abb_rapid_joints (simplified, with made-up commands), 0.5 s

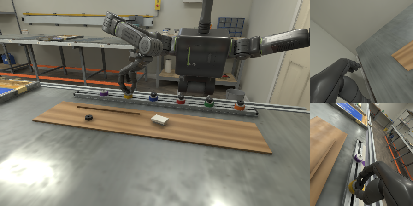R joints 134 44 -121 107 -85 110 -20, 470 -315 48, 0 0 -100, -28 -96 0, 18, tips 14 30 124, 24 64 125, 6 63 125, -10 43 56, -22 42 51. L joints 137 61 -71 86 87 -105 24, 504 383 333, 0 0 -100, -100 0 0, 96, tips 15 12 123, 21 -106 124, 4 -106 125, -13 -107 122, -28 -104 102. Torso joints 134. Base. Camera 1186 -51 337, -89 -17 -42, -20 98 2
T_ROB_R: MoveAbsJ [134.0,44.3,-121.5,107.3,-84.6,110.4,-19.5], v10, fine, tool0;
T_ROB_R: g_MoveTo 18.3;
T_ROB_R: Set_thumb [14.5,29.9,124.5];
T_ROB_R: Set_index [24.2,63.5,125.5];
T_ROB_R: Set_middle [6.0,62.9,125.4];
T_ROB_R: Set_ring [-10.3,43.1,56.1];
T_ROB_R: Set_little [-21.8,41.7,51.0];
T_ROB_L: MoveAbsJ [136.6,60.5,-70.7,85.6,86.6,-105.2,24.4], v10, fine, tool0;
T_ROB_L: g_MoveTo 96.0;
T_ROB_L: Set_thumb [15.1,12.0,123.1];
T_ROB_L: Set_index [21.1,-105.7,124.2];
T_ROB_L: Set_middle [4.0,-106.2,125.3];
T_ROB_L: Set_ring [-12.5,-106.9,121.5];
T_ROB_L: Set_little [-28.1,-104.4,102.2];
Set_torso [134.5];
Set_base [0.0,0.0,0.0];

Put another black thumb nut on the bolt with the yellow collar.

T_ROB_R: MoveAbsJ [130.5,41.6,-121.8,89.1,-62.6,113.7,12.2], v150, fine, tool0;
T_ROB_R: g_MoveTo 3.3;
T_ROB_R: Set_thumb [17.5,44.9,119.5];
T_ROB_R: Set_index [22.8,56.3,123.3];
T_ROB_R: Set_middle [5.9,55.4,122.5];
T_ROB_R: Set_ring [-10.4,43.4,55.9];
T_ROB_R: Set_little [-21.2,41.0,51.2];
T_ROB_L: MoveAbsJ [136.9,60.5,-70.6,85.4,86.7,-105.4,24.3], v10, fine, tool0;
Set_torso [133.3];
